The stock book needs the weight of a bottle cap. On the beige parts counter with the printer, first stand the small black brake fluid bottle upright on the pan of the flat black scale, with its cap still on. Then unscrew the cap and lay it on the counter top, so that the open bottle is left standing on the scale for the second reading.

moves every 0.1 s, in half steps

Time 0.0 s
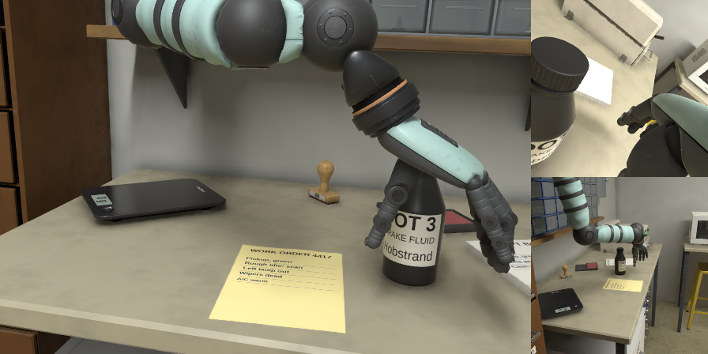C514 R546546368500600500598500479096t515488623i526605624m505606625r484606622l460602603e462488424

hold
B499498502
B496493508
B492486517
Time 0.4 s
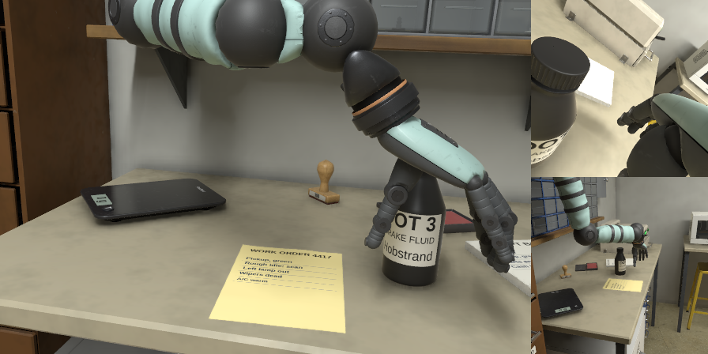C514 R546546368500600500598500480096t515488623i526605624m505606625r484606622l460602603e461488423

B489478526
B486471534
B482465541
B479459547
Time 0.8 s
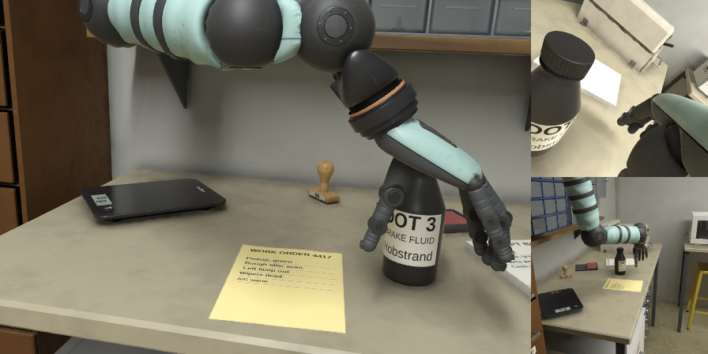C514 R544546367500600500600500492096t515488623i526605624m505606625r484606622l460602603e455488413

B477454553
B476449559
B474445564
B473442568
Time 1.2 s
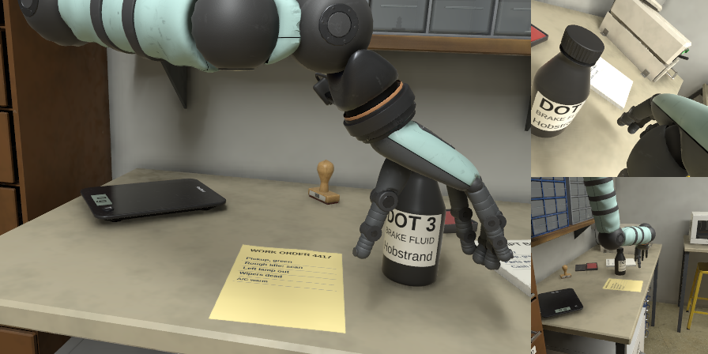C514 R541546365500600500599500511096t515488623i526605624m505606625r484606622l460602603e445488395

B472439570
B471438572
B470437573
B471437572
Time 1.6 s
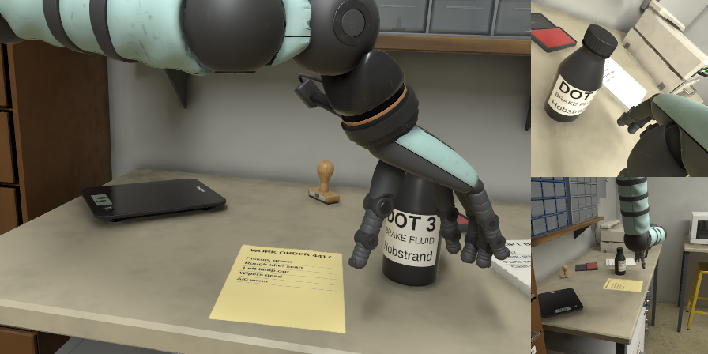C514 R539546362500600500595500530096t515488623i526605624m505606625r484606622l460602603e439488370

B471438571
B472440569
B473443566
B475447562
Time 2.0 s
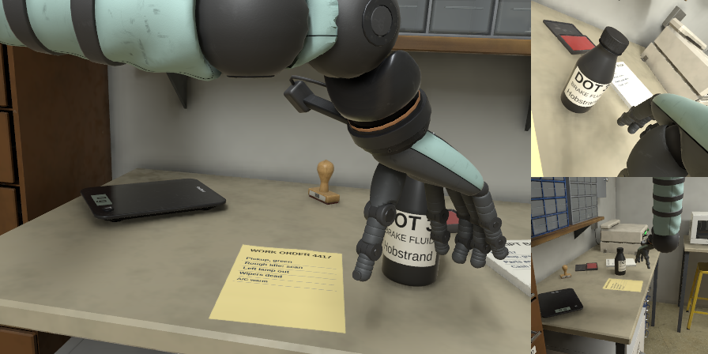C514 R537546358500600500586500552096t515488623i526605624m505606625r484606622l460602603e437488345

B477451558
B479456552
B481462545
B483468538
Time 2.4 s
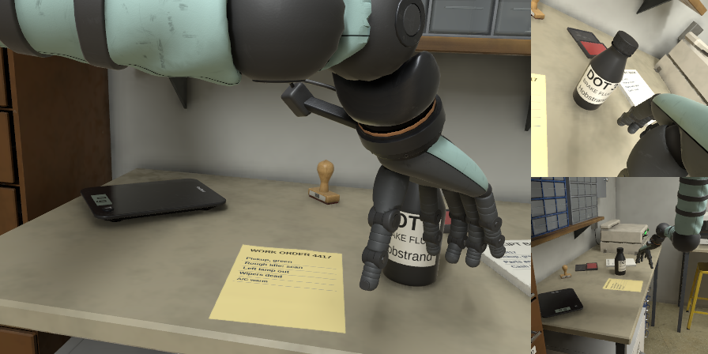C514 R536546356500600500578500563096t515488623i526605624m505606625r484606622l460602603e440488327

B486474530
B490481522
B494488514
B498495506
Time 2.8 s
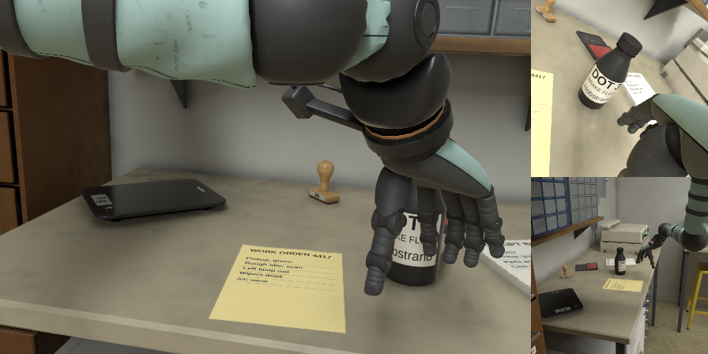C514 R536546355500600500573500568096t515488623i526605624m505606625r484606622l460602603e442488319

hold
hold
hold
hold
R500498502504506501500
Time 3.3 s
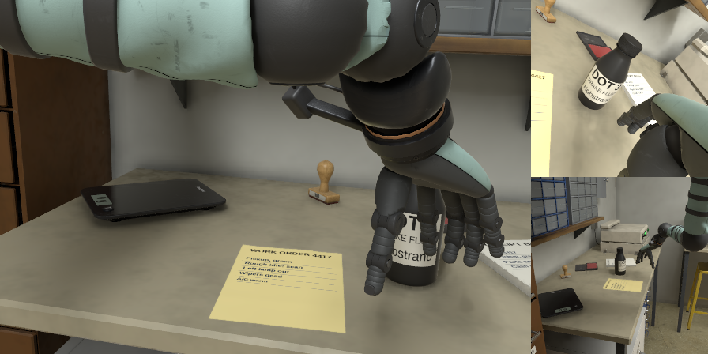C514 R536546355500600500573500569096t515488623i526605624m505606625r484606622l460602603e443488319

R501496506508514501500
R500494510512522500500
R502494512516526501500
R500494514518528503500
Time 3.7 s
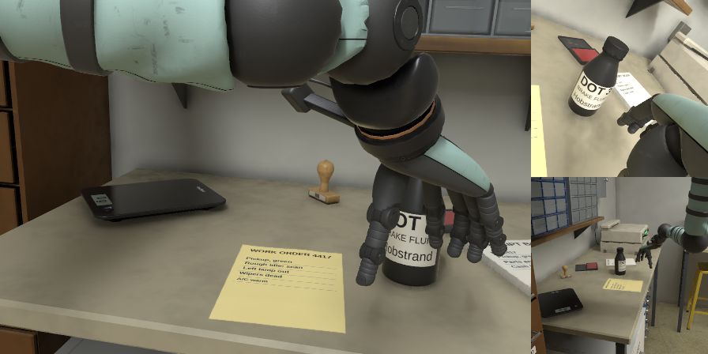C514 R536545358500600509582495557096t515488623i526605624m505606625r484606622l460602603e439489319

R502490514518530501500
R500494514518530501500
R500494514518530501500
R502492514518530501500
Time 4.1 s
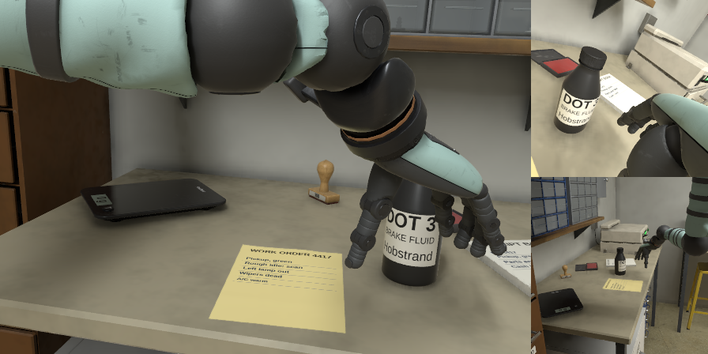C514 R537543361502597523593490535096t515488623i526605624m505606625r484606622l460602603e433490319

R500494514518530501500
R502492514518528501500
R500492514518528501500
R500494514518530501500
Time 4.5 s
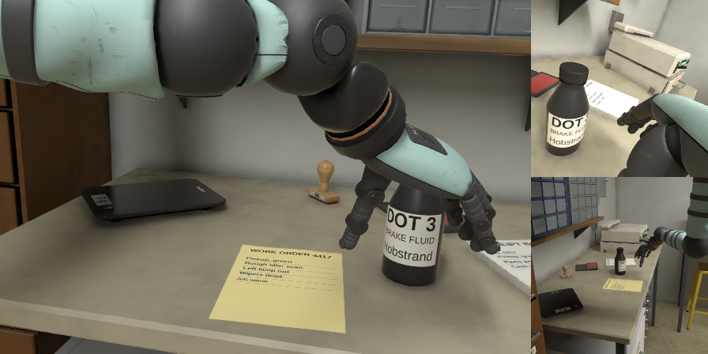C514 R537541365508593535599488512096t515488623i526605624m505606625r484606622l460602603e428490320

R500494514518530503500
R502492514518530501500
R500494514518530501500
R497494516518530501500
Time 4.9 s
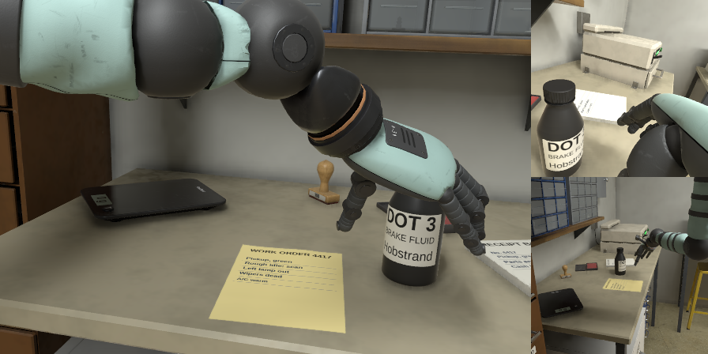C514 R538539368514588544599489490096t515488623i526605624m505606625r484606622l460602603e424491320

R501492516518530501500
R499494516516528503500
R500494514516528503500
R499494516518530501500
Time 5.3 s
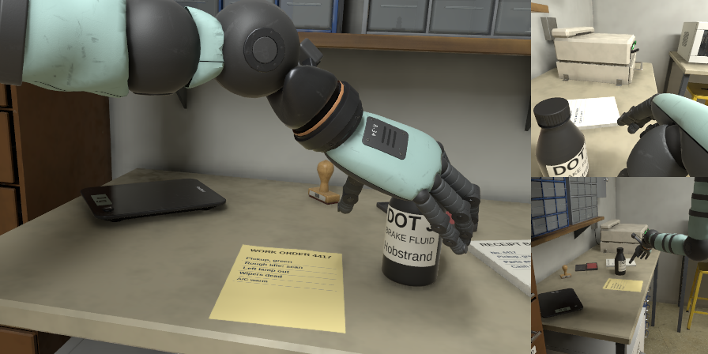C514 R538537372525582552593494464096t515488623i526605624m505606625r484606622l460602603e423491320

R499494516516528501500
R500494512514522500500
R501496508510516502500
R499500504504510501500
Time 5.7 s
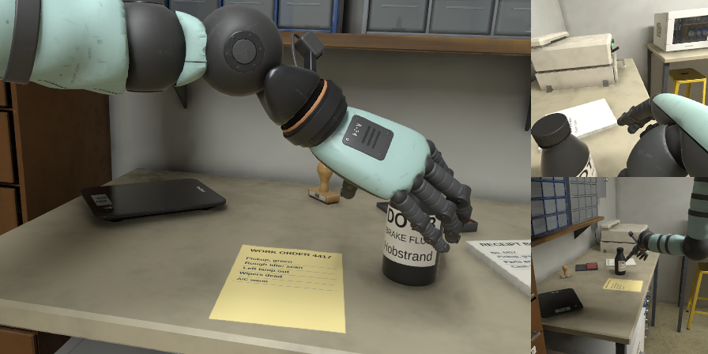C514 R538536375534576556585500448096t515488623i526605624m505606625r484606622l460602603e424491321

hold
R500500500500500500500
hold
R501502504
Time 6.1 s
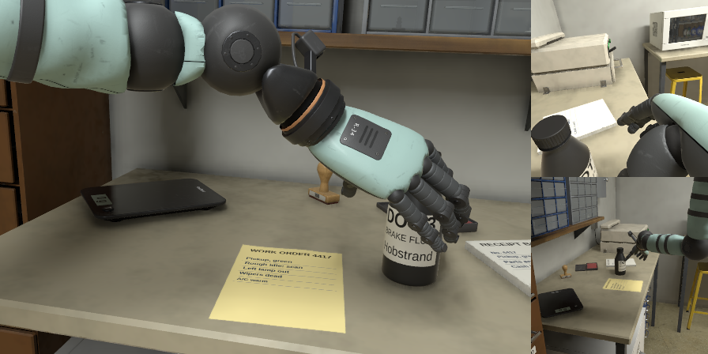C514 R538536375535576555585500447096t515488623i526605624m505606625r484606622l460602603e425491321

R510510516
R521518530t500502501i500499501m500498500r500498500l500499501
R529524543t500505501i500495501m500495500r500495500l501497502
R532528552t500504501m500495500
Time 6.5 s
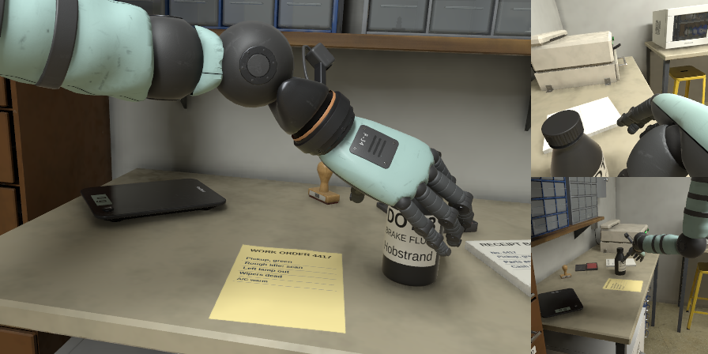C514 R542540381535576555585500447096t515490624i526603625m505604625r484604622l461601604e430490326

R532526554t500504501i500497500m500495500r500495500
R530524550t500505500i500501499m500495500r500495500l501496502
R526520541m500495500
R519516530i500503498m500497500
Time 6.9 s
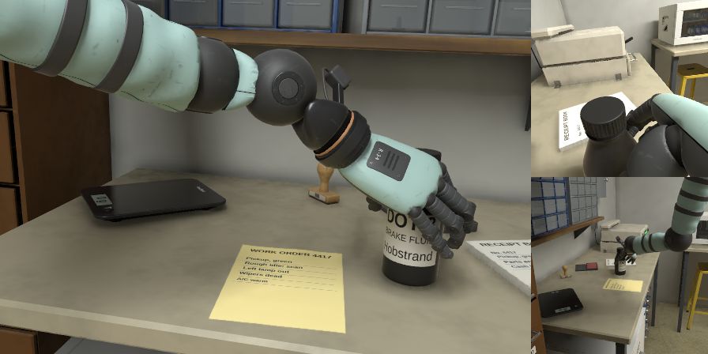C514 R549545392535575555585500447085t515497624i525595627m505598625r485598622l462596606e440487335

R510508516i500504498r500499500
R501502504
Rt500505501i501507498m500499500
Rt500503500i501508498r500499500l500499500
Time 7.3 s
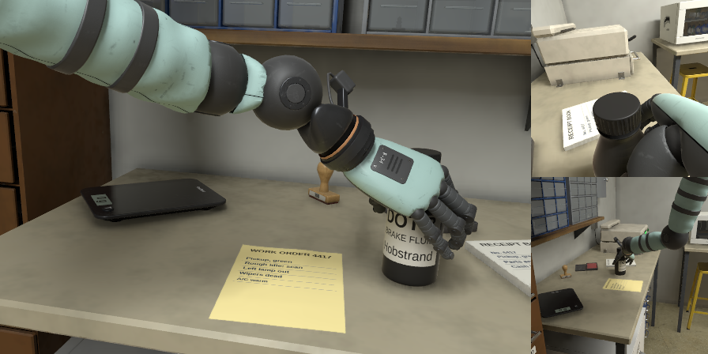C514 R550546394535576555585500447083t515498624i525595627m505596625r485597622l462595607e442486337

Rt500505500i500504498m500495500r500495500l501496502
Rt500504500m500495500l501498501
Rt500505500i500498499m500495500r500495500l501498501
Rt500505500i500496500m500495500r500495500l500498501
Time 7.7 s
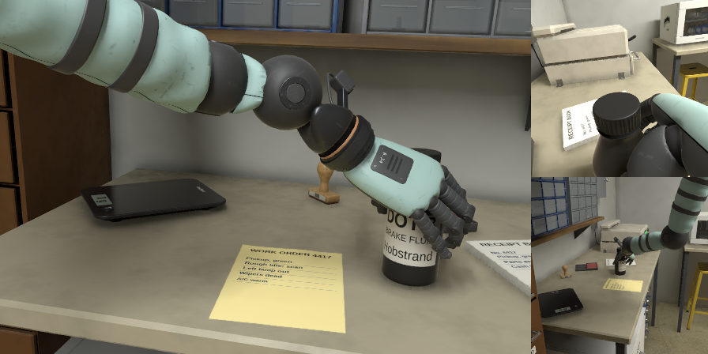C514 R550546394535576555585500447076t515504625i525599625m505591625r485592622l462593608e442486337

Ri500495500m500495500r500495500l501496501
Rt500504500i500495500m500495500r500495500l501496501
Rt500504500i500496500m500495500r500495500l501496501
Rt499504500i500495500m500495500r500495500l501495500
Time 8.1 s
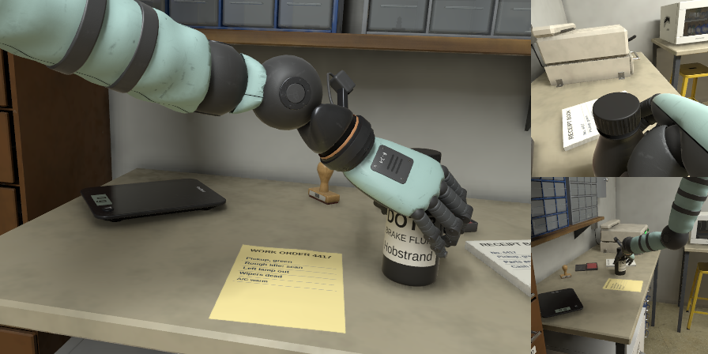C514 R550546394535576555585500447066t516508624i525593625m505586625r486586622l463588609e442486336

Rt499504500i500495500m500499500r500495500l501494500
Rt500499500i500495500m500501500r500495500l501495500
Rt500499500i500495500r500499500l501495500
Ri500495500r500501500l501494500
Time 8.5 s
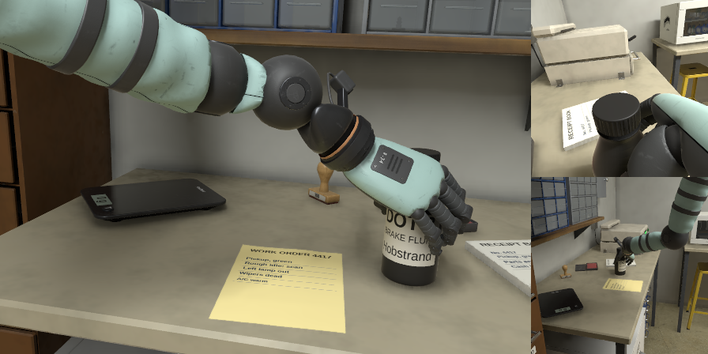C514 R550546394535576555585500447063t515508624i524587625m505586625r486582622l465582609e442486336

Ri500495500r500501500
Ri500495500l501495500
Ri500495500l501495500
Ri500495500l501495500
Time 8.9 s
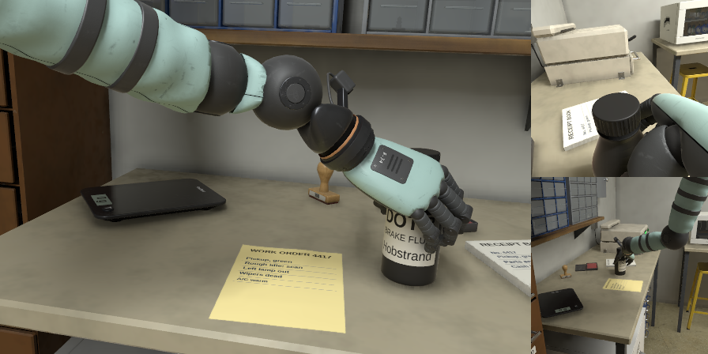C514 R550546394535576555585500447061t515508624i524581625m505586625r486583622l466575609e442486336

Rt500509500m500498500r500499500l499504500
Rt501526497i499489499m500493499r500497500
Rt503541491i499481496m500489498r500495500
Rt503542489i498478495m500488498r500494499
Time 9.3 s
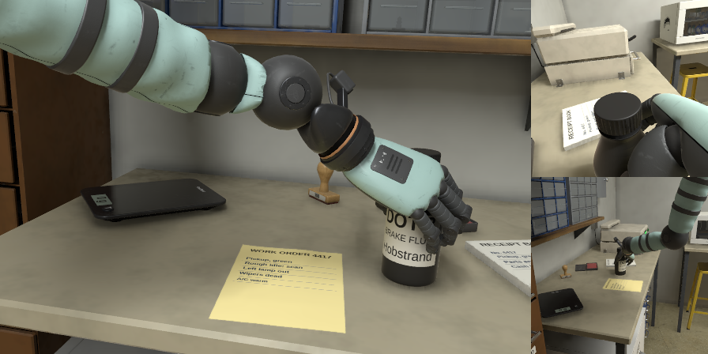C514 R550546394535576555585500447055t515512624i523580625m505585625r486583622l466578609e442486337

Rt504543487i498475494m500485497r500493499
Rl501497500
hold
hold
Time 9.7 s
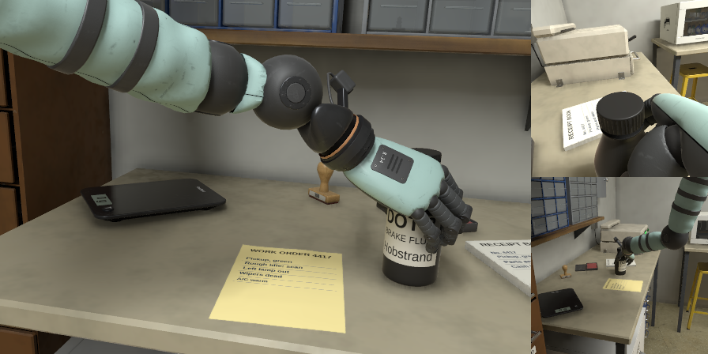C514 R550546394535576555585500447054t515513624i523579625m505584625r486583621l466576609e442486337

hold
R500490500e500490498
R500474500e500472498
R502456500e500460500
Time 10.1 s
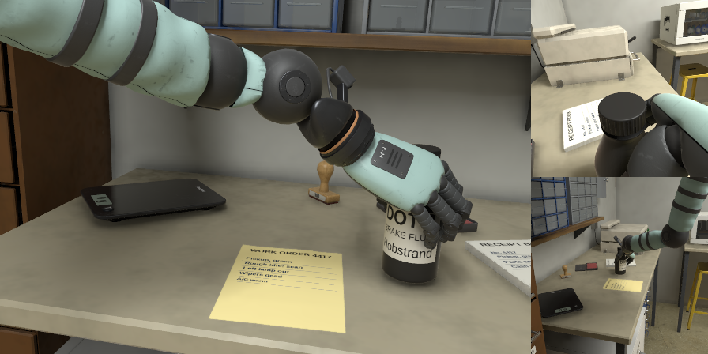C514 R550544394535576555585500447054t515513624i523579625m505584625r486583621l466575609e442484336

R502450500e498458498
R500456500e498460498
R500470500e500466500
R500486500e502482500
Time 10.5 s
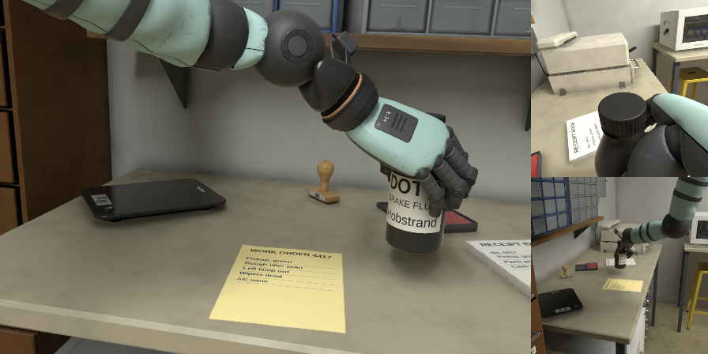C514 R550535394535576555585500447054t515513624i523579625m505584625r486583621l466575609e442475336

hold
hold
hold
hold
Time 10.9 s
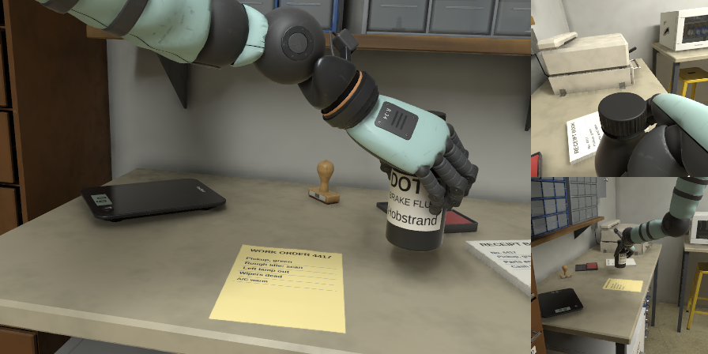C514 R550535394535576555585500447054t515513624i523579625m505584625r486583621l466575609e442475336

R482498513500496500500
R459496526500490500500
R437498536500484500500
R426498545500482500500
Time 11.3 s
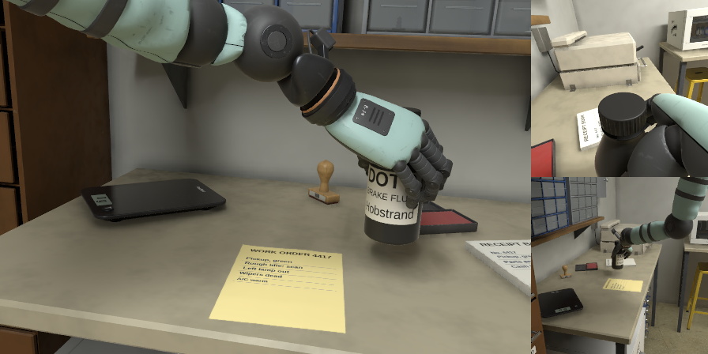C514 R542534399531576558588500453054t515513624i523579625m505584625r486583621l466575609e437476334

R419496552500480500500
R418494554500480500500
R417496551500480502500
R417498551500478502500
